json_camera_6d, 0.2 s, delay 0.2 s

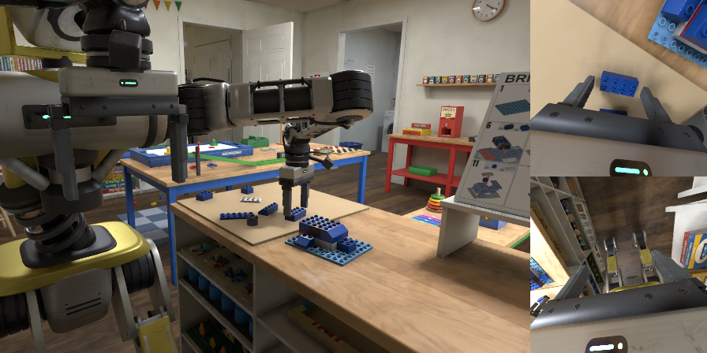R -156 3 398, -1 97 23, -78 14 -61, 110. L 87 86 967, -1 97 23, -58 18 -79, 82. Base. Camera 1144, 1 -97 -23
{"right": {"position": [-0.156, 0.003, 0.398], "rotation": [0.630, 0.183, -0.754, -0.776, 0.140, -0.615], "gripper": 0.110}, "left": {"position": [0.087, 0.086, 0.967], "rotation": [0.814, 0.137, -0.565, -0.581, 0.182, -0.793], "gripper": 0.082}, "base": [0.000, 0.000, 0.000]}

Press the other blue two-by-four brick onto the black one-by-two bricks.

{"right": {"position": [-0.156, 0.003, 0.398], "rotation": [0.631, 0.183, -0.754, -0.776, 0.140, -0.615], "gripper": 0.110}, "left": {"position": [0.087, 0.098, 0.970], "rotation": [0.816, 0.137, -0.562, -0.578, 0.183, -0.795], "gripper": 0.082}, "base": [0.000, 0.000, 0.000]}
